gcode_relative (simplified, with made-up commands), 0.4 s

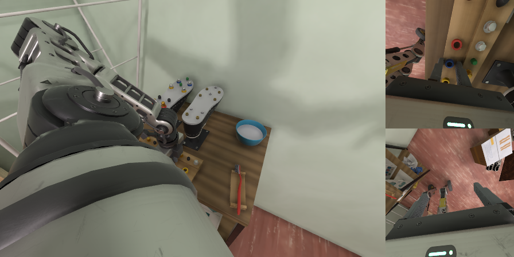R 379 -270 263, 0 0 -100, 0 -100 0, 110. L 196 396 25, 0 0 -100, 88 48 0, 30. Base. Head 58 44. Camera 84 70 530, 38 61 -70, 85 -53 0

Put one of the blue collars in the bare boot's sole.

T2 G91 G1 X0.0 Y0.0 Z0.0 A0.0 B0.0 C0.0 S0.0
